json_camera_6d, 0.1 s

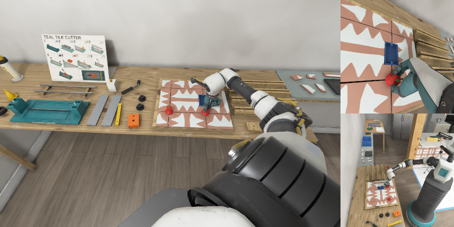R 202 -27 872, -15 79 60, 54 -44 72, 28, tips 15 24 124, 24 66 126, 7 66 126, -10 40 66, -21 39 59. Base. Head -40 50. Camera 706, 0 -64 -77
{"arm": {"position": [0.202, -0.027, 0.872], "rotation": [-0.828, -0.429, 0.360, 0.540, -0.443, 0.715], "gripper": 0.028, "thumb": [0.015, 0.024, 0.124], "index": [0.024, 0.066, 0.126], "middle": [0.007, 0.066, 0.126], "ring": [-0.010, 0.040, 0.066], "little": [-0.021, 0.039, 0.059]}, "base": [0.000, 0.000, 0.000], "head": [-0.698, 0.871]}

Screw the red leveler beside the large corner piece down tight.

{"arm": {"position": [0.202, -0.026, 0.872], "rotation": [-0.771, -0.488, 0.409, 0.614, -0.400, 0.681], "gripper": 0.011, "thumb": [0.016, 0.039, 0.121], "index": [0.023, 0.059, 0.124], "middle": [0.006, 0.061, 0.124], "ring": [-0.010, 0.040, 0.063], "little": [-0.021, 0.039, 0.057]}, "base": [0.000, 0.000, 0.000], "head": [-0.698, 0.871]}
